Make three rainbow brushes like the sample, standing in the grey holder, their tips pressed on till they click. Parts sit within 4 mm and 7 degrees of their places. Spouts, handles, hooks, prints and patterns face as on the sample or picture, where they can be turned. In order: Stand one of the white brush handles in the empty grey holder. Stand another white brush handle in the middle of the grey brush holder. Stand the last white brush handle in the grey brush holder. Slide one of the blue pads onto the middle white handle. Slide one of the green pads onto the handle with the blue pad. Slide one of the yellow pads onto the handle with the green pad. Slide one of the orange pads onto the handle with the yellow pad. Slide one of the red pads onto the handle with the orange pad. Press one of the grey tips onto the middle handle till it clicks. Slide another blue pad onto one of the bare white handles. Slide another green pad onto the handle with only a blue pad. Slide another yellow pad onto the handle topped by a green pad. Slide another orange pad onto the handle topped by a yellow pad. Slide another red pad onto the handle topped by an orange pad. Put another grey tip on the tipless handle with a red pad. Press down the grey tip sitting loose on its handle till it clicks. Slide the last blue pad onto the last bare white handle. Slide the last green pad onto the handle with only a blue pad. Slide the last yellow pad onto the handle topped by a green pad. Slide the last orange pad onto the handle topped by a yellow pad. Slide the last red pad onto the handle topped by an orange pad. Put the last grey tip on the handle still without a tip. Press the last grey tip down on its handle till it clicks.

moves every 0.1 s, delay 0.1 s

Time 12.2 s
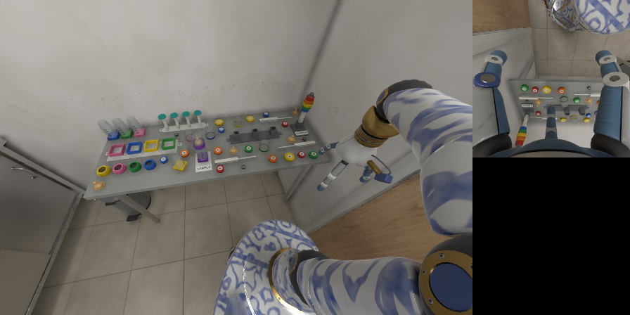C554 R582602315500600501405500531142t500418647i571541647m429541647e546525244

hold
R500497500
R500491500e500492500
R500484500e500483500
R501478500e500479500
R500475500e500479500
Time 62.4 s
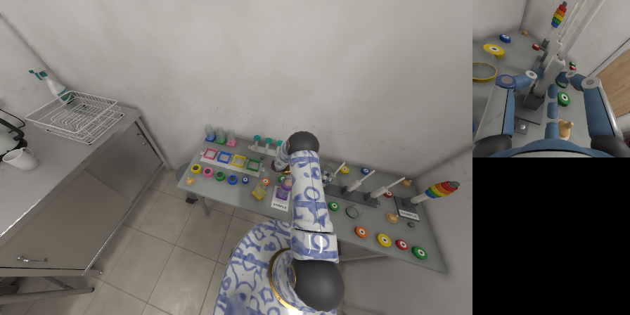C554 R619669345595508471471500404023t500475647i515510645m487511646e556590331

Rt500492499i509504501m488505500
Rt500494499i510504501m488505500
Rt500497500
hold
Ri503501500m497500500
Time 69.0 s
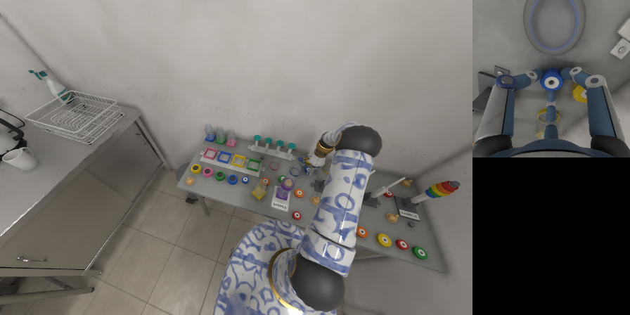C554 R610688372500600500539500592035t500476647i522513648m477513647e582572318

R500500500t500508496i489493494m510494495
Rt500510496i488493494m512493495
hold
R500497500
R500486500500498500500
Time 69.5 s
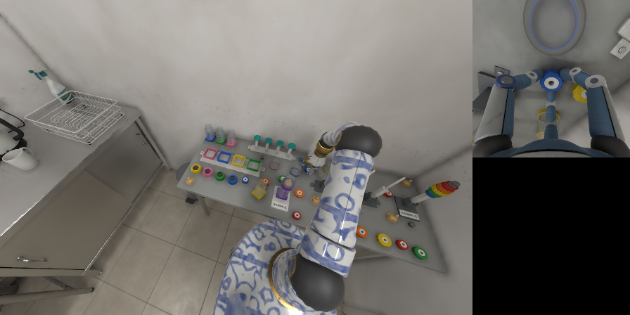C554 R610688372500600500539500592033t500476647i521513646m478512646e582572318

R500472500500495500500
R501459499500489500500
R502450499499484500500
R504447499499482500500
R505447498500482500500
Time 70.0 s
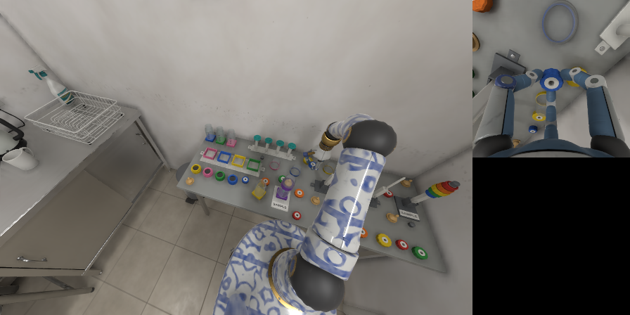C554 R610671372500600500524500597033t500476647i521513646m478512646e580562312

R510448495500482500500
R515450492499482501500
R521455488499482501500
R527461483499482500500
R532467477500482500500
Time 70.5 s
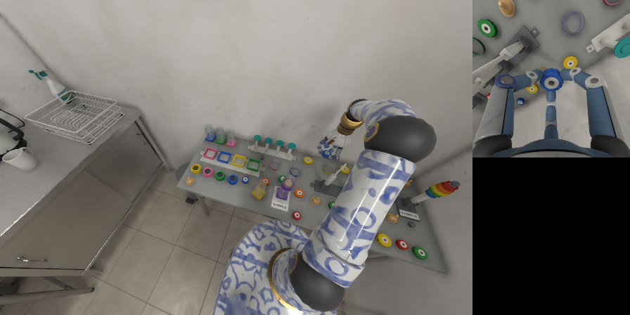C554 R617644368500600500490500599033t500476647i521513646m478512646e582551301

R535473473500482500500
R537478468500483500500
R536483465499484500500
R535487463499484500500
R533490463500484500500
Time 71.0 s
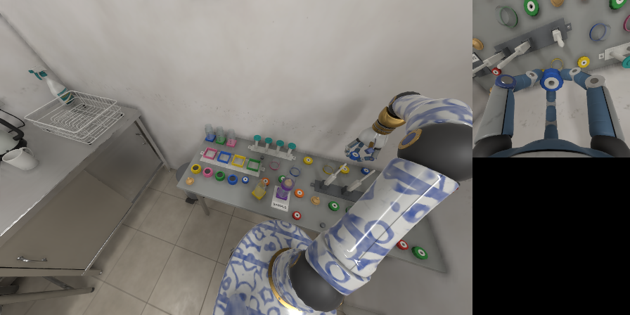C554 R636629352501600500458500591033t500476647i521513646m478512646e588546290

R526495468500487500500
R519499476500491500500
R510501487499495500500
hold
hold
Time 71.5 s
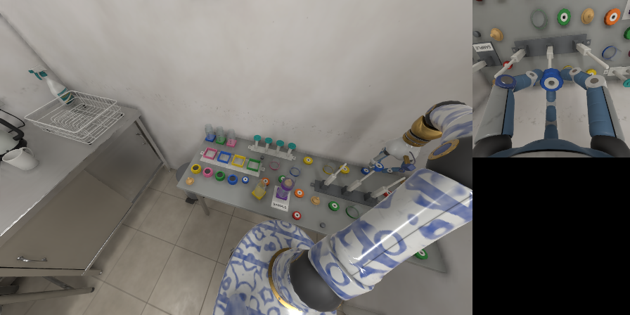C554 R648627337500600500440500580033t500476647i521513646m478512646e592545282

hold
R501504499
R502508498i490493495m512494495
R502513499
R501518500
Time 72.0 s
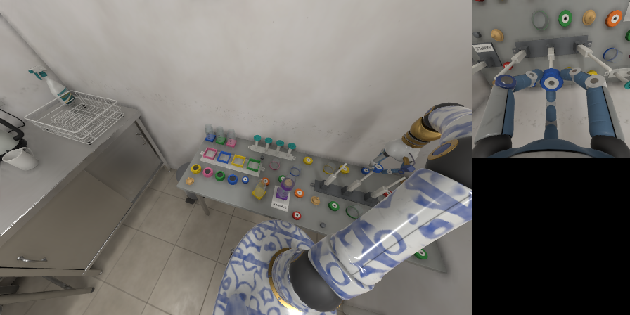C554 R648629337500600499440501580033t500476647i521513646m478512646e593545282

R500527500
R499535500
R499539500
R500539500
R500532500
